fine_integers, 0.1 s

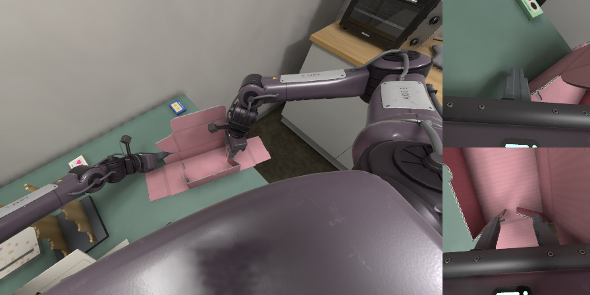R 408 -208 900, 6 15 -99, 98 -20 3, 51. L 520 32 864, 31 -73 -61, -61 -64 46, 0. Base. Head -26 60. Camera 112 -27 1513, 45 -22 -87, -43 -90 0
40811,-20756,90041,-23688,-19292,-2218,5147,51981,3158,86414,22437,-6347,7173,0,0,0,0,-4496,10502

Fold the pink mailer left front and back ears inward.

40825,-20983,89217,-23716,-19207,-2019,5221,48826,3129,86158,22819,-5961,7339,11,0,-8,1,-4491,10497
